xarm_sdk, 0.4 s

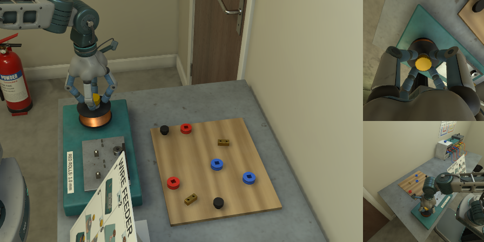R 372 328 139, 0 0 -100, -16 -99 0, 45, tips 0 -32 157, 32 0 158, 0 32 158, -32 0 158. Base. Camera 397 -698 959, 17 72 -67, 98 -21 2
arm.set_servo_cartesian([371.8, 328.3, 138.9, -179.9, -0.2, -9.2])
arm.set_gripper_position(237)
arm.move_thumb(0.0, -31.6, 156.9)
arm.move_index(32.5, 0.0, 157.9)
arm.move_middle(0.0, 32.1, 158.1)
arm.move_ring(-32.0, 0.0, 157.5)
base.move(0.0, 0.0, 0.0)

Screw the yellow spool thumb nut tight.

arm.set_servo_cartesian([371.8, 328.5, 138.7, -179.9, -0.3, 41.2])
arm.set_gripper_position(248)
arm.move_thumb(0.0, -32.7, 157.0)
arm.move_index(33.2, 0.0, 157.8)
arm.move_middle(0.0, 33.1, 158.1)
arm.move_ring(-32.3, 0.0, 157.6)
base.move(0.2, 0.0, 0.0)
